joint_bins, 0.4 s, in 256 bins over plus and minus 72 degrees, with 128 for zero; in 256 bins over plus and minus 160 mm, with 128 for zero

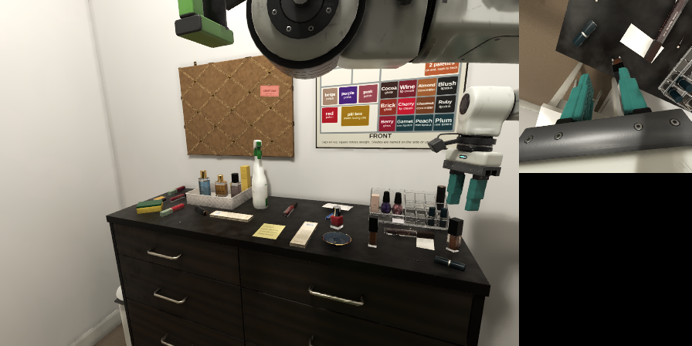R joints 78 86 -102 86 -89 80 -118, 747 -258 139, -5 8 -100, 80 60 1, 37. Torso joints 562. Base. Camera 16 -87 361, 88 43 -22, 43 -90 -5

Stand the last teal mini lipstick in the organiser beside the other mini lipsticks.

145 113 132 109 160 142 138 100 128 128 128 128
